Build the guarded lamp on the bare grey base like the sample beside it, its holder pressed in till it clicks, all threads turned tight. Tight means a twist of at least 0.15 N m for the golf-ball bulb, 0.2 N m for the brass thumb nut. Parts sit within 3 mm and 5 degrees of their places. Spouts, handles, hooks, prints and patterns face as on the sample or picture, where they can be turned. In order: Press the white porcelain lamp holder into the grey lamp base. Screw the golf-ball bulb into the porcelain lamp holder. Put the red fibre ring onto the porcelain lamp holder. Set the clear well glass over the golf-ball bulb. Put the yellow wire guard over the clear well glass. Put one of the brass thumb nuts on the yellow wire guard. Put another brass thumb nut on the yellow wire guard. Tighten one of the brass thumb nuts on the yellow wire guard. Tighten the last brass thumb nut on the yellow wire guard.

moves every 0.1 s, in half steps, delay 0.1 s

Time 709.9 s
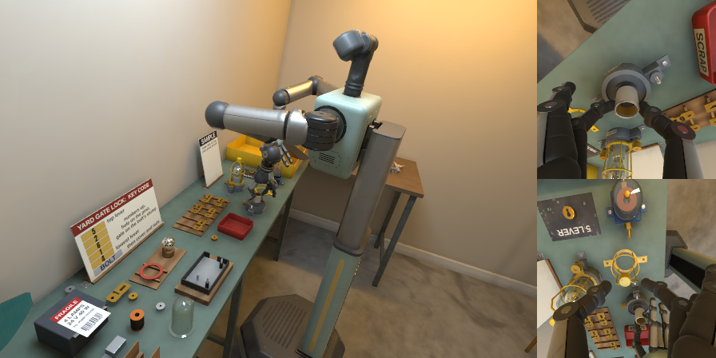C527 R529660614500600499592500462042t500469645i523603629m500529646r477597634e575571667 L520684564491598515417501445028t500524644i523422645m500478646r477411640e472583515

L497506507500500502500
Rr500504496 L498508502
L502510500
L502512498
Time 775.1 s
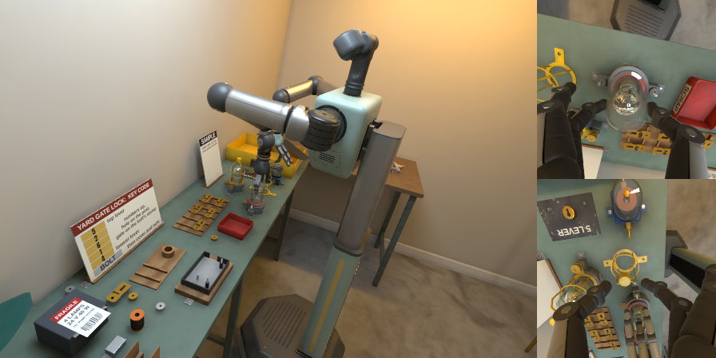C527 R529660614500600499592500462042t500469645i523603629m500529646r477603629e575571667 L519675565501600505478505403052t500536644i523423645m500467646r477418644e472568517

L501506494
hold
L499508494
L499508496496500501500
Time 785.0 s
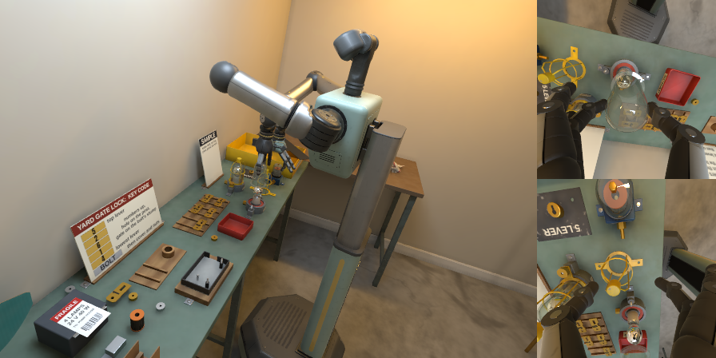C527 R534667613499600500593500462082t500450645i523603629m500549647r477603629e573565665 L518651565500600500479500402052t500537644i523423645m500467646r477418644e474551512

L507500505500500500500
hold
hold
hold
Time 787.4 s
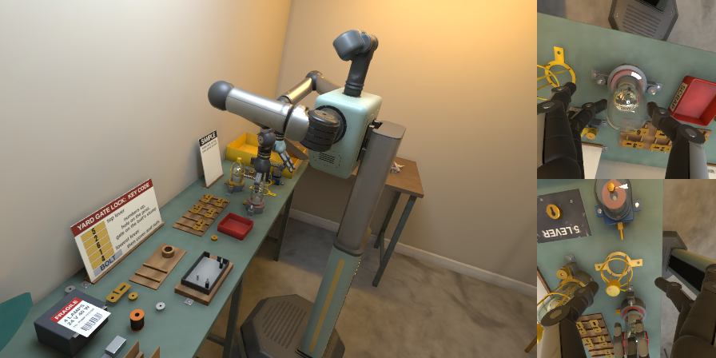C527 R534667612500600500592500462082t500450645i523603629m500549647r477603629e573565665 L519674565501600502479503402052t500537644i523423645m500467646r477418644e473567518

hold
hold
hold
L502502502498500500500
L503504504494500501500
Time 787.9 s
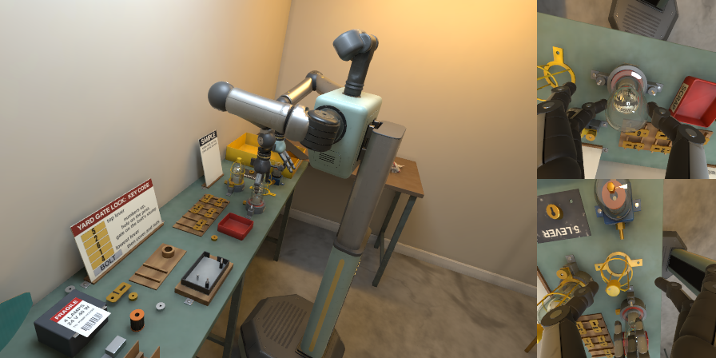C527 R534667612500600500592500462082t500450645i523603629m500549647r477603629e573565665 L519674565501600502479502402052t500537644i523423645m500467646r477418644e473568518

L502506502494500501500
L502506500
L502504498
L502502498
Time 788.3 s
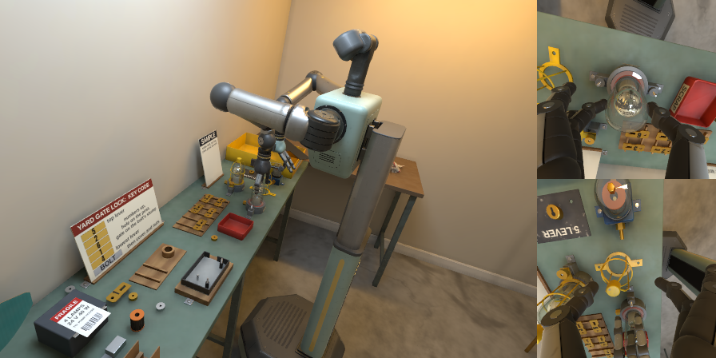C527 R534667612500600500592500462082t500450645i523603629m500549647r477603629e573565665 L519676566500600499479499402052t500537644i523423645m500467646r477418644e474569521

hold
L502498500
L502498502
hold
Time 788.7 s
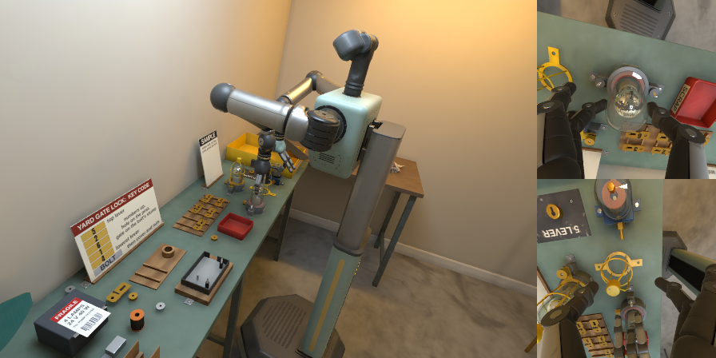C527 R534667612500600500592500462082t500450645i523603629m500549647r477603629e573565665 L519677566500600499479499402052t500537644i523423645m500467646r477418644e474569521

L499500496502500500500
L499500492506500499500
L501502492506500499500
L501502492504500499500
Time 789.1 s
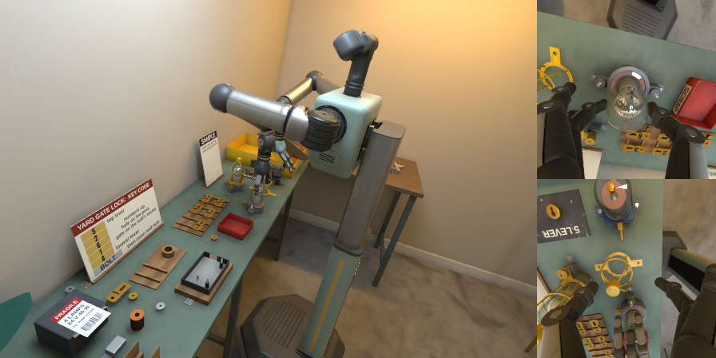C527 R534667612500600500592500462082t500450645i523603629m500549647r477603629e573565665 L519677566501600501479502402052t500537644i523423645m500467646r477418644e474569520

hold
hold
L502500498
hold
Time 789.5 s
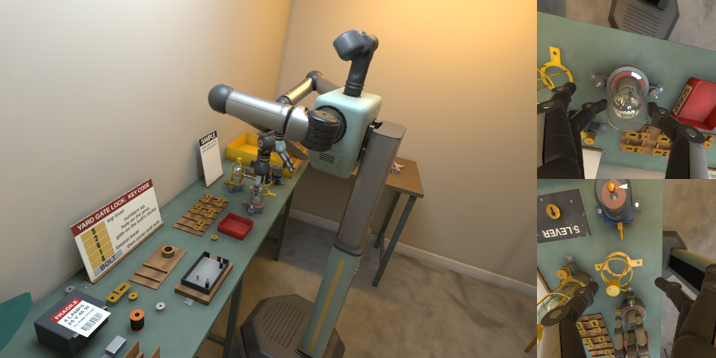C527 R534667612500600500592500462082t500450645i523603629m500549647r477603629e573565665 L519677565501600503479503402052t500537644i523423645m500467646r477418644e473570518

R499498496t500501500m500498500 Lt500490499m500517497
R493494493t500505500m500495500 Lt500497500m500506499
R486490488t500508500m500491500 L500498498t500501500m500499500
R479486483t500511500m500489500 L500496498
R472484480m500488500 L502494498t500501500m500499500
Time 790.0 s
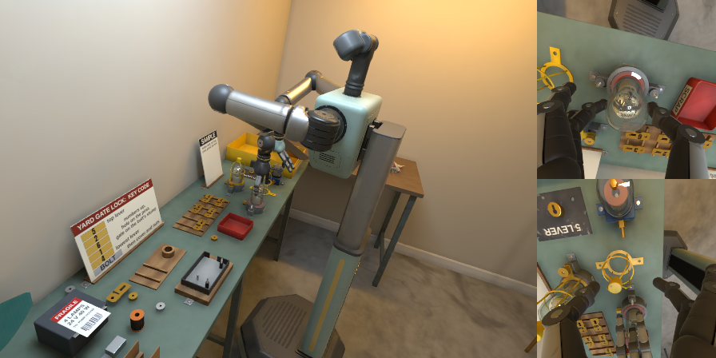C527 R532666611500600500592500462074t500453645i523603629m500545647r477603629e571564664 L519677565501600502479503402054t500538644i523423645m500466646r477418644e473570518

R477486482500500502500t500507500m500488500 L501490496
R486488486t500507500m500495500 L501480496t500503500i500497499m500497500r500497499
Rm500495500 L501462496500492502500t500507500i500490495m500492500r500491495e499472494
Rt500505500m500497500 L498446490501482504500t500510500i500486493m500489500r500490494e498458488
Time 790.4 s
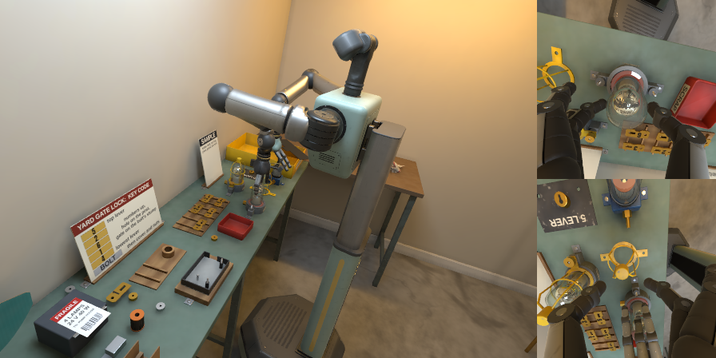C527 R527664608500600500593500462053t500462645i523603629m500532647r477603629e567563662 L519675565501600503479503402057t500539644i523423645m500464646r477417644e473568518

Rt500505500 L487432472501472504500i500486492r500492495e492450467
Rt500502500m500499500 L474432452499464506500i500488492r500489491
Rt500504499i500498502m500493498r500498502 L460454430499462506500i500489492
Rt500501500i500500501m500499500r500500501 L451484413499460506500i500491493r500491493
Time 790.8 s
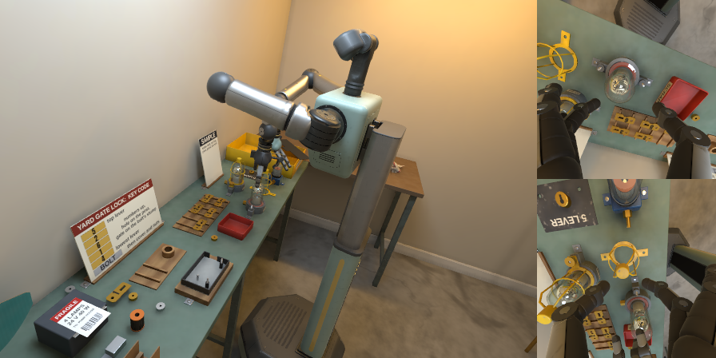C527 R527664608500600500592500462045t500467645i523603629m500530647r477603629e567563662 L515661560496600503498503400076t500548644i523407637m500454646r477408638e472558512

Rt500502500m500497500 L448504407497460507500i500494495e480498414
Rm500503501 L448514407497460507500r500494495e486504417
L449516411497462507500e490508415
Ri500501499r500501499 L448518409495462507500i500499499r500497497
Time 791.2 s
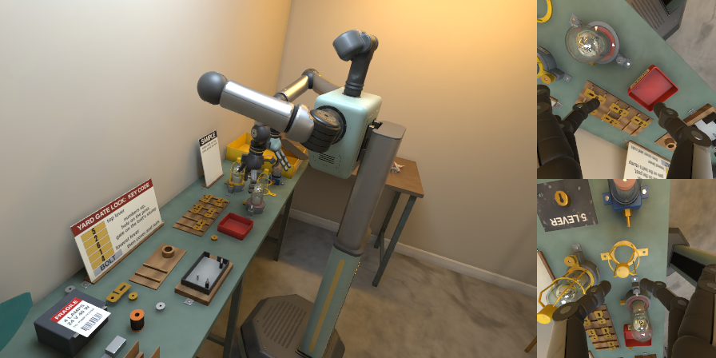C527 R527664607500600500592500462041t500468645i523602630m500527646r477602630e567563662 L504661541491600500528502404078t500549644i523399630m500453646r477401632e467557493

Rm500501500 L448518409495462507500
L451516411495460505500r500498498
L457514422495460505500r500497497
L463512435495462505500e509506444
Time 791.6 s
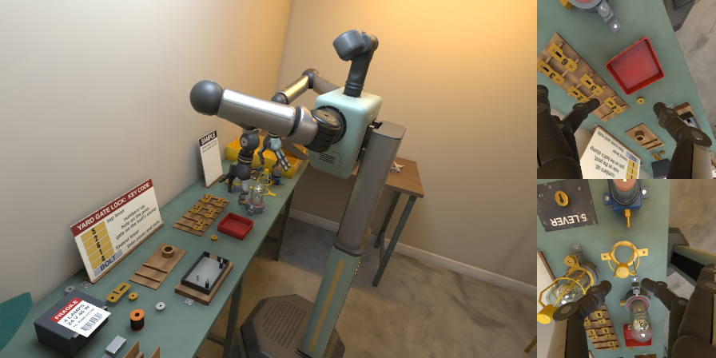C527 R527664607500600500592500462042t500469645i523601630m500529647r477601630e567563662 L493665521488599494555501417078t500549644i523398629m500453646r477400632e467560472

L474508454495470505500
L483504472497480505500
L494502487498490502500
hold
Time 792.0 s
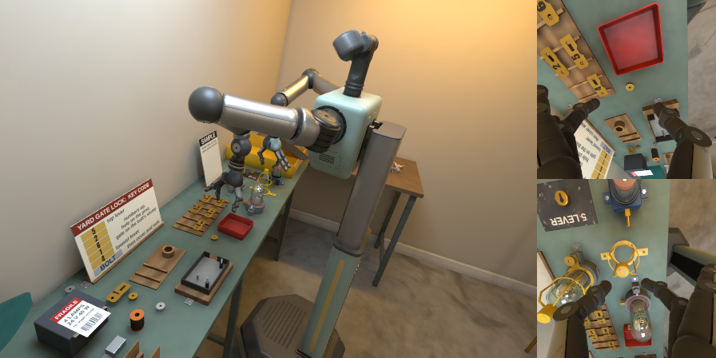C527 R527664607500600500592500462042t500469645i523601630m500529647r477601630e567563662 L486667510488598488573501432078t500549644i523398629m500453646r477400631e469561462

hold
hold
hold
L504498501
R502500502 L505498503
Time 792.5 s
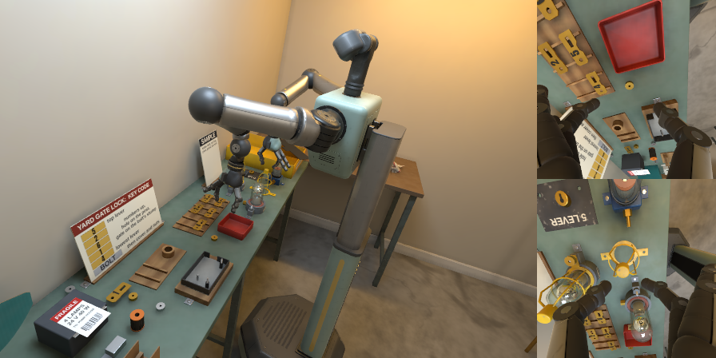C527 R527664607500600500592500462042t500469645i523601630m500529647r477601630e567563662 L486667510488598488574501432078t500549644i523398629m500453646r477400631e469561461

hold
hold
hold
R501504506 Lt500498500m500502500r500497498
R498512512500500498500 Lt500495500m500506500
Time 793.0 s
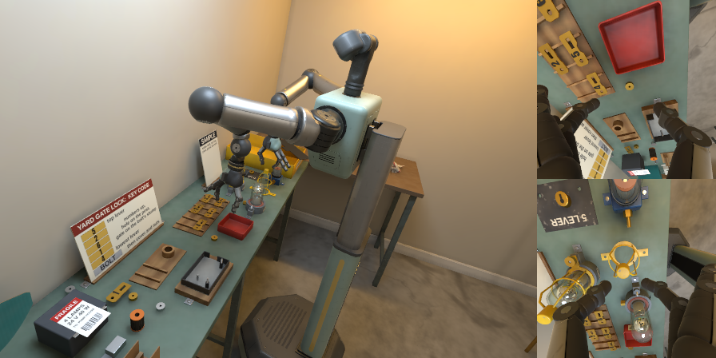C527 R527664608500600500592500462042t500469645i523601630m500529647r477601630e567563662 L486667510487598488574501432078t500549644i523398629m500453646r477400631e469561462

R500520510 Lt500491500m500509500
R503524504 Lt500489500m500511500
R502526500 Lt500489500m500512500
R502526498 Lt500489500m500511500
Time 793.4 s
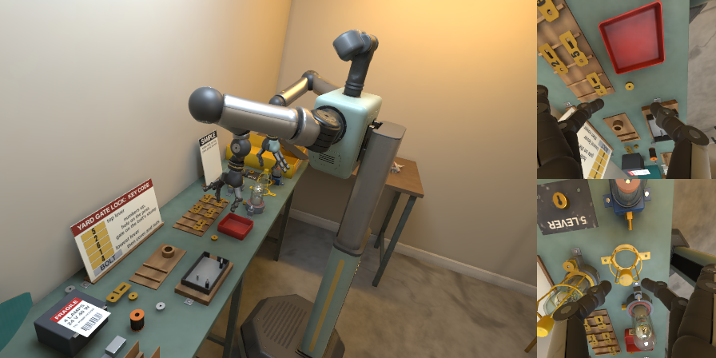C527 R527668610501600500592499462042t500469645i523601630m500529647r477601630e567566662 L486667510488598488574501432063t500542644i523398629m500461646r477398629e469561462

R502520498 Lt500494500m500505500
R502510500 Lt500496500m500504500
R502504500 Lt500499500m500501500
Lt500497500i500501501m500506499r500501501
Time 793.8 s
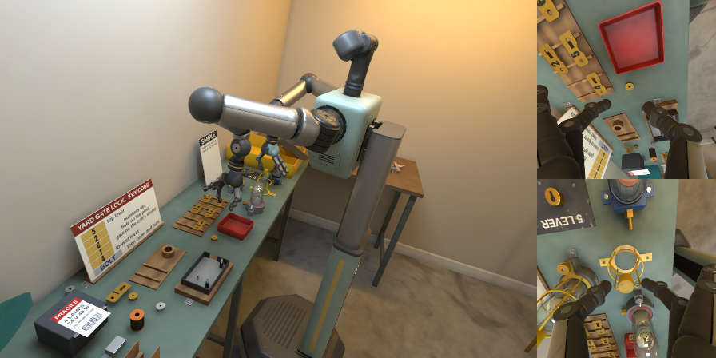C527 R526672610501600500592499462042t500469645i523601630m500529647r477601630e566569662 L486667510488598488574501432046t500533645i523398629m500470646r477397629e469561462

Lt500499500i500499500m500501500r500499500
Lm500501500
Rt500501500m500498500 Lt500495499i500502502m500507499r500502502
Rt500505500m500495500 Lt500498500i500501500m500499500r500501501
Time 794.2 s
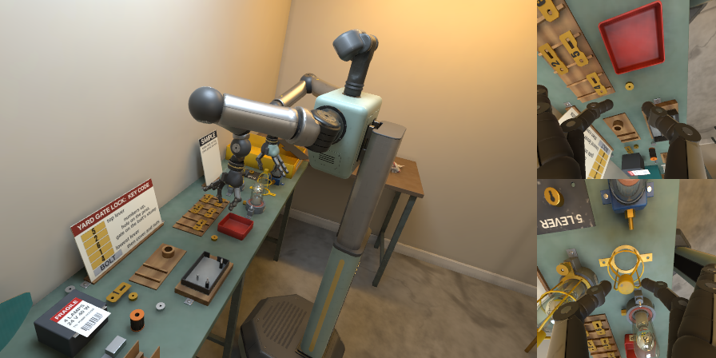C527 R527673610501600500592499462042t500469645i523601630m500529647r477601630e566569662 L486667510487598488574501432041t500532645i523397629m500473646r477397629e469561462

Rt500508500m500491500 Lt500497499i500501501m500504499
R502498500t500511500m500489500 Lt500500501i500499499m500496501r500499499
Rt500512500m500489500
Rt500503500i500501499m500496499r500501499
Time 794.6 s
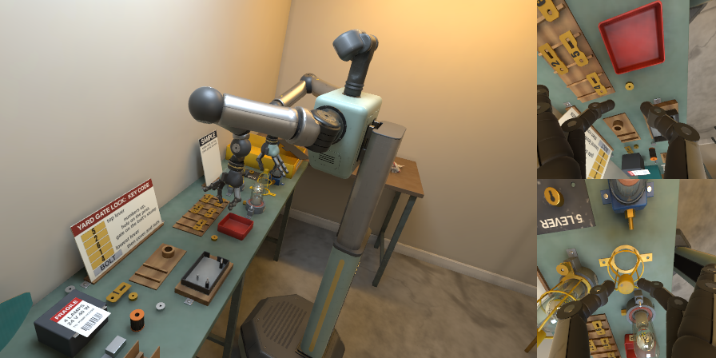C527 R527673610501600500592499462029t500475645i523601630m500521647r477601630e566569662 L486667510487598488574501432036t500529644i523398629m500475646r477398630e469561462

Rt500507498i500499501m500489496r500499501
Rt500512495i500496503m500480491r500496503 Lr500498498
R502498500t500515494i500493506m500477490r500493506 L501500496500498500500
R502490500i500493505r500493505 L493502485
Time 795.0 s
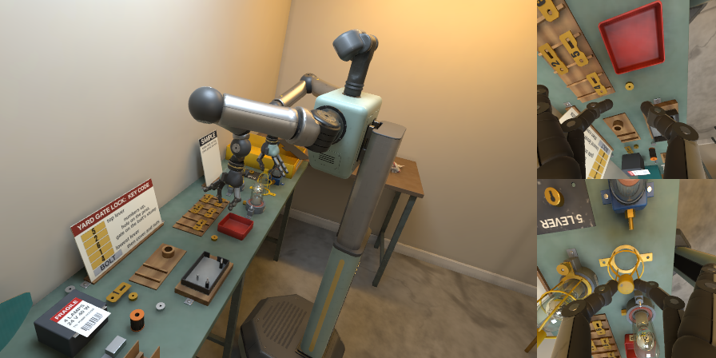C527 R526673610501600500592499462019t500480645i523600632m500516646r477600632e566569662 L486667510488598488574501432040t500530645i523398629m500472647r477399631e469561462

R502480500500502500500t500515494i500494505m500478490r500494505 L485504472
R502462498500512500500i500494504r500493505e507476503 L476508453500498500500
R502442498500526502500i500497502r500493504e513464504 L465512435500496500500
R501418496500542502500e512440496 L457514422
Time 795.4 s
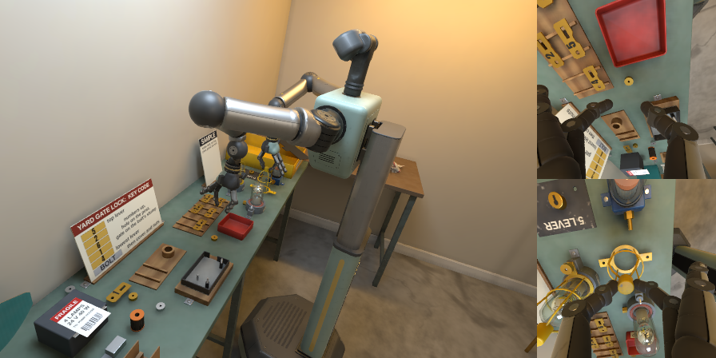C527 R527669610501600500591499458018t500480644i523590639m500516646r477592638e567566662 L483669504488598487575500433040t500530645i523398629m500472647r477399631e471563454

R501402494500552500500e512418490 L453514415500498502500
R497398482500556498500r500494503e505406479 L451514413498496502500
R496404466500558498500r500493504e493418469 L451516411498496500500
R489418445500560500500e477426457 L451516413500496500500e559532425
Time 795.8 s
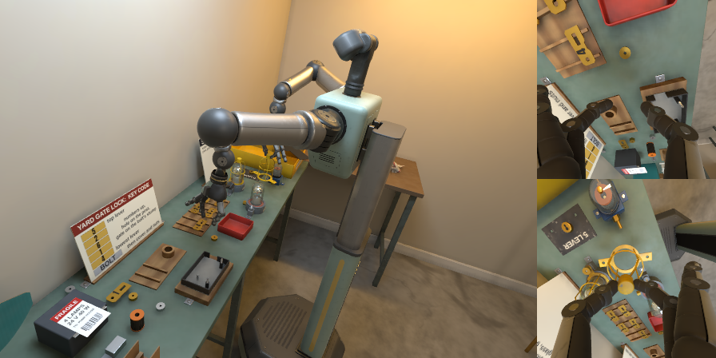C527 R526649608500600499570500429018t500481644i523587642m500516646r477585641e570550660 L472672487488598487576501435040t500530645i523398629m500472647r477399631e482567432

R486436425500558500500e458436444 L451516415e558534434
R481452410500558500500e443454437 L451516413500498500500e552528447
R480468402500560500500 L449516413498496502500
R481480400500558498500 L451516415
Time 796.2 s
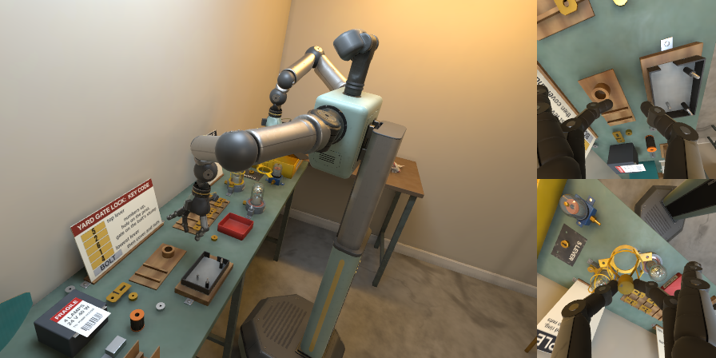C527 R523634592499600500533500405018t500481644i523587642m500516646r477579645e562535649 L461676467489599487578500437040t500530645i523398629m500472647r477399631e495573417

R482486404500558500500 L452514417498498500500
R484494417500558500500 L454514416500496500500
R489502435498556500500e455506449 L454514416
R495510460498546502500 L453514415498498502500
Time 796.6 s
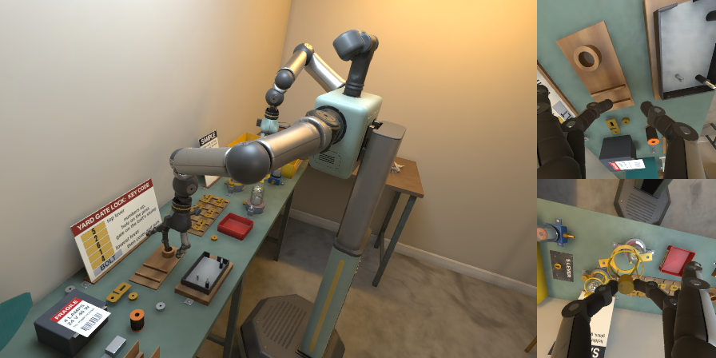C527 R518631571500600501489501401018t500481644i523587642m500516646r477579645e547535634 L450680448490599486580500440040t500530645i523398629m500472647r477399631e502576411

R501514484500534502500 L451512415498496502500
R504510497500518500500 L452514419
R502502502 L454516418498498502500
R502498502498500500500 L460518428498496502500
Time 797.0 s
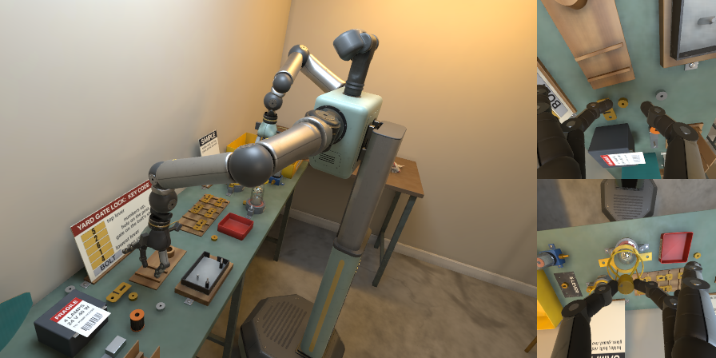C527 R517634565500600501464501407018t500481644i523587642m500516646r477579645e543537630 L439684430490599486581500442040t500530645i523398629m500472647r477399631e503576411

L470520444
L485522468500498500500
L496522488500498500500
L502512500
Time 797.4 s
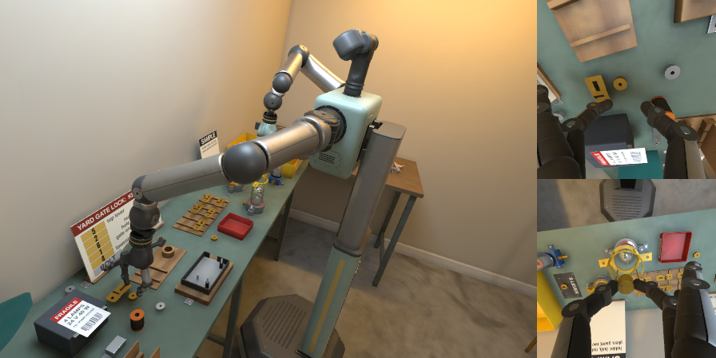C527 R517634565500600500464500407018t500481644i523587642m500516646r477579645e543537630 L431689417490599486582500443040t500530645i523398629m500472647r477399631e499577414

hold
L504498501
hold
hold
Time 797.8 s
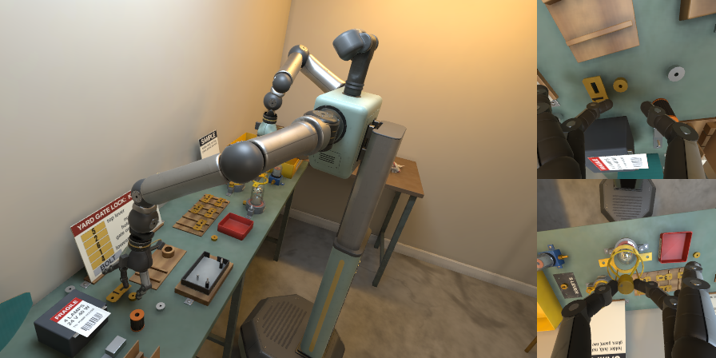C527 R517634565500600500464500407018t500481644i523587642m500516646r477579645e543537630 L431691417490598486583500444040t500530645i523398629m500472647r477399631e498577415

hold
R504502499500502500500
R504508497500504500500
R504518497
R502528500
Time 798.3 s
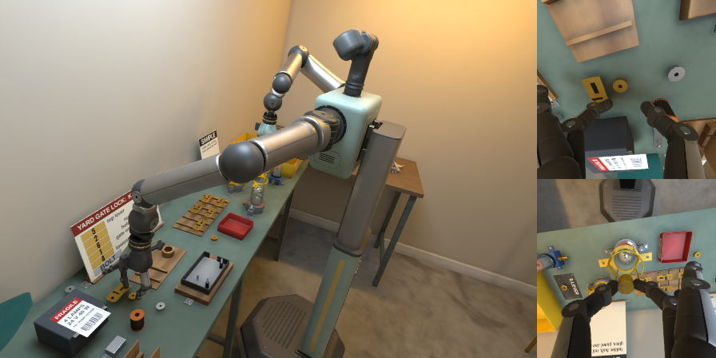C527 R517635565500600500462500407018t500481644i523587642m500516646r477579645e543537630 L431691417490598486583500444040t500530645i523398629m500472647r477399631e498577415

R502540500
R504550499
R504556501
R504554501
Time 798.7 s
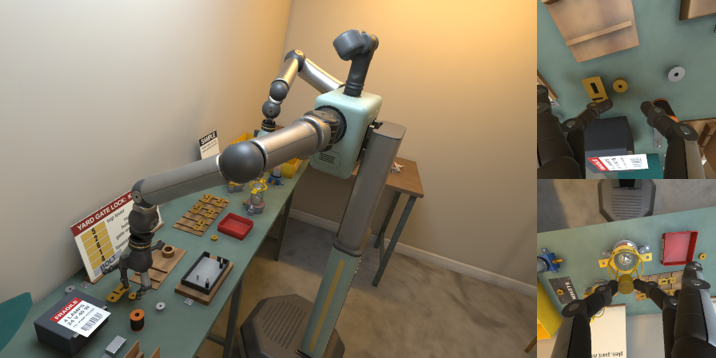C527 R517644565500600500462500407018t500481644i523587641m500516646r477579645e539543629 L431691417490598486583500444040t500530645i523398629m500472647r477399631e498577415

R504550501e485530492
R504542501e488522492
R504528501
R504516499
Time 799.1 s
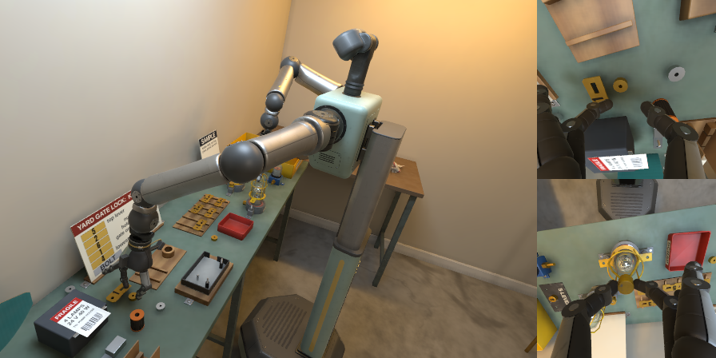C527 R517655565500600500462500407018t500481644i523587641m500516646r477579645e536550628 L431691417490598486583500444040t500530645i523398629m500472647r477399631e498577415

R504506501
hold
R502498502
hold
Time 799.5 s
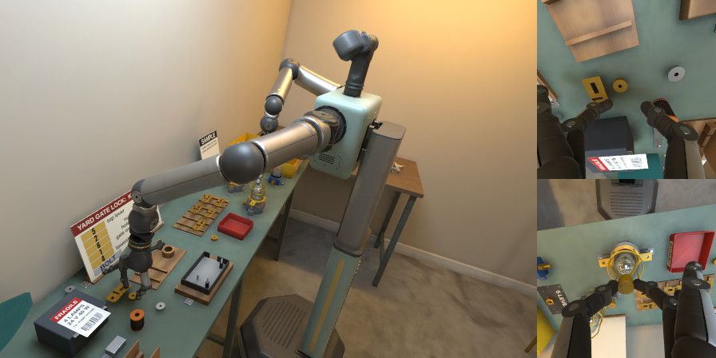C527 R517658565500600500462500407018t500481644i523587641m500516646r477579645e536552628 L431691417490598486583500444040t500530645i523398629m500472647r477399631e498577415

hold
R502500502
R502502502
R502506502
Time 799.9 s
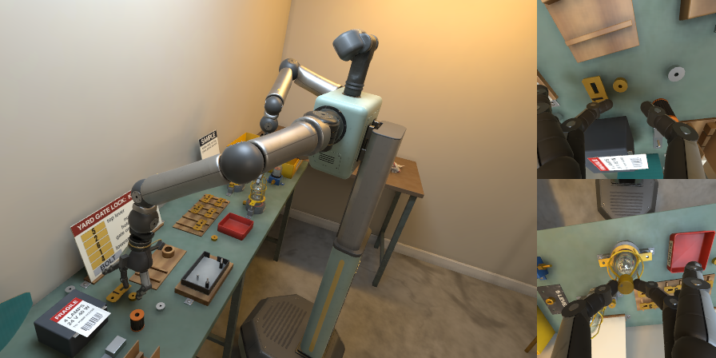C527 R517658565500600500462500407018t500481644i523587641m500516646r477579645e535552628 L431691417490598486583500444040t500530645i523398629m500472647r477399631e498577415

R502508502
R502508502
R504508499
R504510499
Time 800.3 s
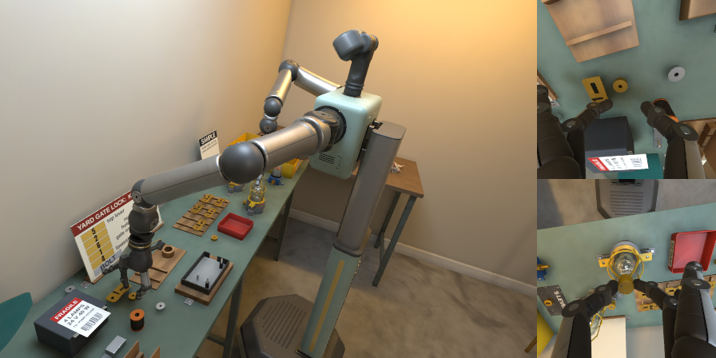C527 R517660565500600500462500408018t500481644i523587641m500516646r477579645e535553628 L431691417490598486583500444040t500530645i523398629m500472647r477399631e498577415

R504510501
R504510501
R502508502
R502508500
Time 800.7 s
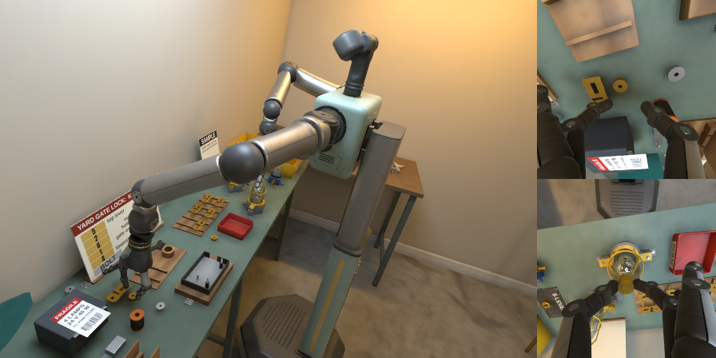C527 R517662565500600500462500407018t500481644i523587641m500516646r477579645e534555628 L431691417490598486583500444040t500530645i523398629m500472647r477399631e498577415

R502508500
R502498502t500516494m500479491
hold
R502498500
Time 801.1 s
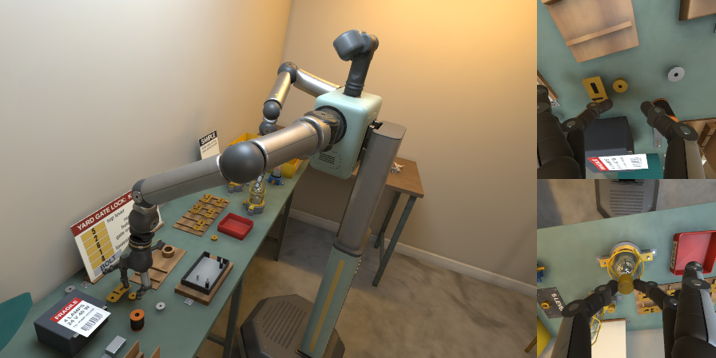C527 R517663565500600500462500407017t500481644i523587641m500516646r477579645e534556628 L431691417490598486583500444040t500530645i523398629m500472647r477399631e498577415

hold
hold
hold
Rt500514494m500481492 L504494501
R504496499t500506498i500501500m500491497
